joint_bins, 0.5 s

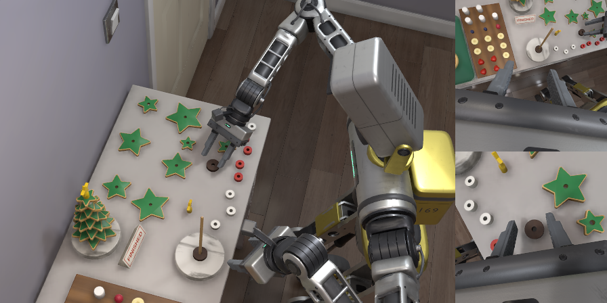R joints 89 69 -110 124 -110 32 12, 428 -169 47, 43 51 -74, 77 -64 0, 48. L joints 151 75 -109 115 -60 84 4, 375 258 358, 43 -38 -82, -66 -75 0, 55. Torso joints 405. Base. Camera 483 806 1564, -5 -55 -84, -100 0 6

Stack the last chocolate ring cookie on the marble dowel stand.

111 123 126 120 106 116 138 94 128 128 128 128 128 128 128 128 128 128 128 128
